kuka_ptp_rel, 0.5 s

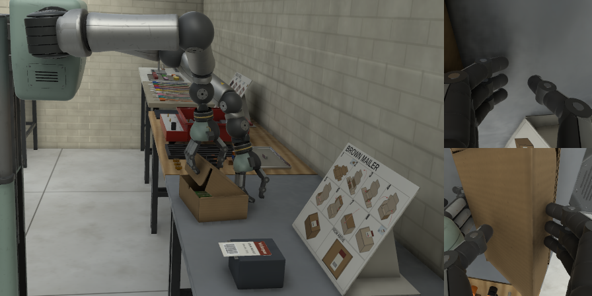R joints 96 12 -113 98 -65 -5 -13, 513 -17 950, 13 3 -99, -98 -15 -13, 63, tips 0 -40 145, 23 40 147, 0 40 147, -23 40 147. L joints 82 4 -121 56 -40 2 -21, 679 5 841, 27 -20 -94, 95 19 23, 24, tips 0 21 145, 23 -20 147, 0 -20 147, -23 -20 147. Torso joints 828. Base. Camera 253 -1629 1415, 18 95 -24, 98 -17 5

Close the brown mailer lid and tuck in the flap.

R: PTP_REL {A1 -2.84, A2 0.63, A3 -2.68, A4 4.80, A5 3.29, A6 -11.70, A7 3.45}
R: GRIP(61.0)
R: SET_index({index_x 0.0, index_y -1.0, index_z -0.1})
R: SET_middle({middle_x 0.0, middle_y -1.9, middle_z -0.1})
R: SET_ring({ring_x 0.0, ring_y -2.7, ring_z -0.2})
L: PTP_REL {A1 0.02, A2 0.03, A3 0.01, A4 0.09, A5 -0.01, A6 -0.05, A7 0.03}
L: GRIP(23.9)
